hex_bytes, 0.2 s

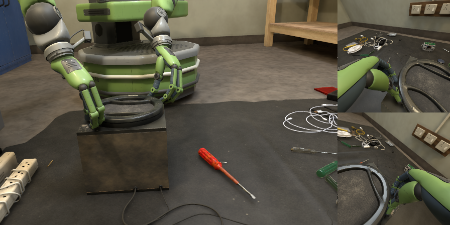R -199 248 622, 6 99 13, 59 7 -80, 36, tips 15 15 146, 23 66 144, 6 66 144. L -44 247 775, -34 90 -26, -78 -12 61, 36, tips 15 -15 146, 23 -66 143, 6 -66 143. Camera 453, -1 36 93, 100 4 0

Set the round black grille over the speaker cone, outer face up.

7FE80080B800800800B218008008008008008008008008007F77FD80D800800800B31800800800800800800800800800
